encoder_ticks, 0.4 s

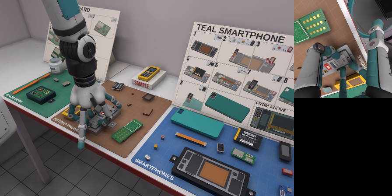R joints 16 36 133 0 11 -96, 404 -95 19, 0 0 -100, 18 98 0, 32, tips 0 -25 132, 102 -33 139, 13 18 131, -15 20 132, -101 -32 139. Torso joints 693. Camera -36 -399 472, 78 22 -58, 26 -96 -1
2225,2459,3556,2051,2178,960,32,0,-25,132,102,-33,139,13,18,131,-15,20,132,-101,-32,139,693

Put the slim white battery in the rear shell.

2225,2460,3555,2050,2178,961,34,0,-26,132,103,-33,138,13,19,131,-15,21,132,-100,-32,139,693
